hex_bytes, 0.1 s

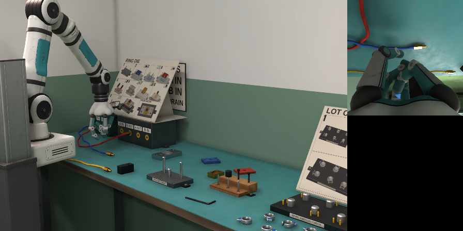R -309 452 2033, 2 100 -5, -19 -5 -98, 16, tips 0 -18 145, -22 7 85, -3 -1 131, -16 21 147, 14 6 110. Base. Camera 531, 0 18 98, 100 1 0

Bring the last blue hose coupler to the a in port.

81281381C800800800E53800800800800800800800800800800800800800800800800800800
